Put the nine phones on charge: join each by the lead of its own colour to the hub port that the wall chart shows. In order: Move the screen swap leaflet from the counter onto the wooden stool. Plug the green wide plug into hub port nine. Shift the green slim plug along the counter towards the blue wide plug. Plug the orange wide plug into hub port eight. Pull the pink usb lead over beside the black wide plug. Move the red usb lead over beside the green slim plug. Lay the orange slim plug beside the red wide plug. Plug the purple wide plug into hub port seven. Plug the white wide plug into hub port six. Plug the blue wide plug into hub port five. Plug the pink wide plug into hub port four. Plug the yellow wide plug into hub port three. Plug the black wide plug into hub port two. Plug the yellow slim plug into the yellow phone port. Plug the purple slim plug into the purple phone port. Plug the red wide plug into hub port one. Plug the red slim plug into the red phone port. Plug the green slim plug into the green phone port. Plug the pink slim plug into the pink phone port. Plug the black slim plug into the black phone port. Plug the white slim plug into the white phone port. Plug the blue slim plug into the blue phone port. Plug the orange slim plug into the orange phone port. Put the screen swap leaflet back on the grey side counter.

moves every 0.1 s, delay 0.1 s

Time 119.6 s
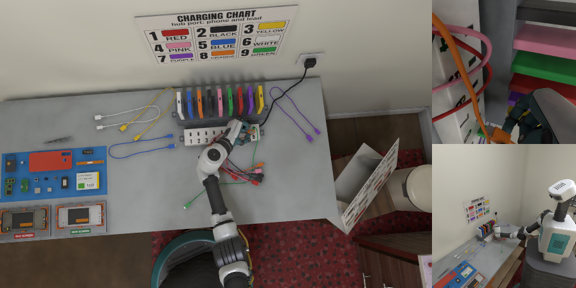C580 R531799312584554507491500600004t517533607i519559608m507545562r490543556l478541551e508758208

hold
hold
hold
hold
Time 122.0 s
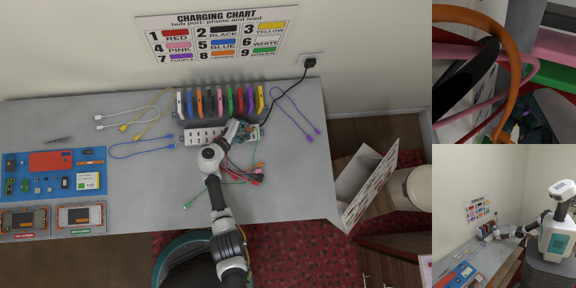C580 R531803315589545511490496599004t517533607i519559608m507545562r490543556l478541551e506754213

R500502500
R499503499
R499503499
hold
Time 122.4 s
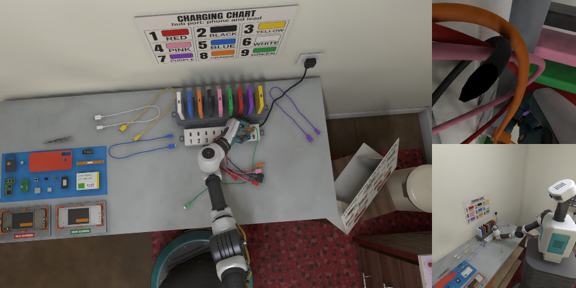C580 R531804315589545511490496599004t517533607i519559608m507545562r490543556l478541551e506753214

Rt502508496i501492496
Rt502509496i501491496
Rt502510495i502490495
Rt502511495i502489494
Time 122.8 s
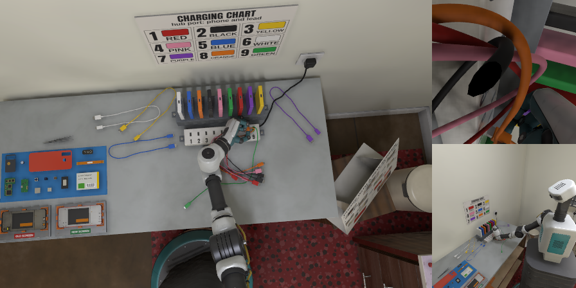C580 R531804315589545511490495599004t517534606i519559608m507545562r490543556l478541551e506753214

Rt502512494i502488493
Rt502513494i501487493
hold
hold
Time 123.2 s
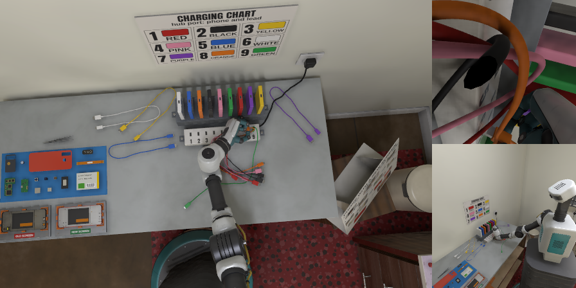C580 R531804315589545511490495599003t517534606i518559608m507545562r490543556l478541551e506753214

hold
hold
hold
hold
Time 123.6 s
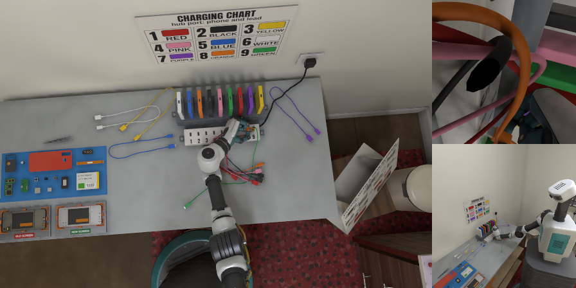C580 R531804315589545511490496599003t517534606i518559608m507545562r490543556l478541551e506753214

hold
hold
hold
hold
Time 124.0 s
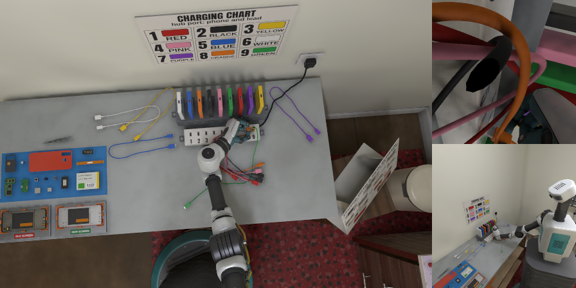C580 R531804315589545511490496599003t517534606i518559608m507545562r490543556l478541551e506753214

hold
hold
hold
hold
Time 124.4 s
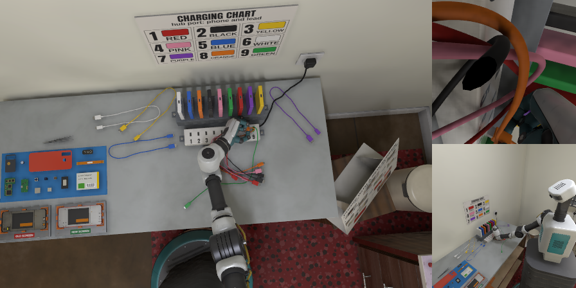C580 R531804315589545511490496599003t517534606i518559608m507545562r490543556l478541551e506753214

R498501499
Rt503516491i504484490
R497501499t503517491
R497501499
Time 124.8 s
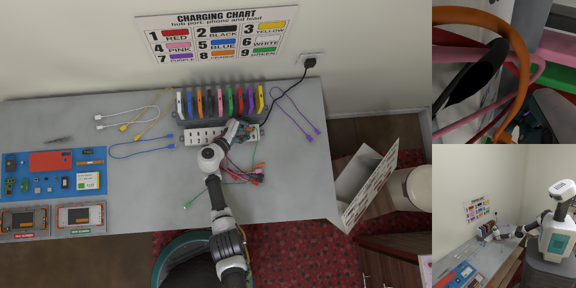C580 R531804315589545511490496599003t517534606i518559608m507545562r490543556l478541551e506753214

R496501499
R496501499
R495501499
hold
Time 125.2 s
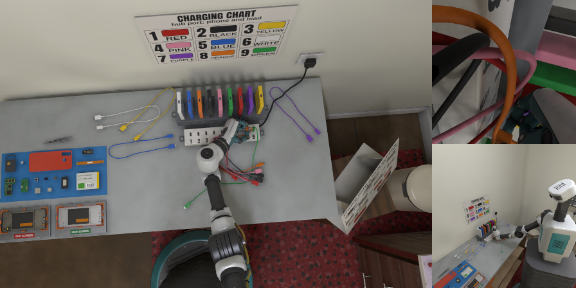C580 R530804315589545511490496599003t516534606i518559608m507545562r490543556l478541551e505753214

R496502499
hold
hold
R500504498499498505500t504520489i504481488
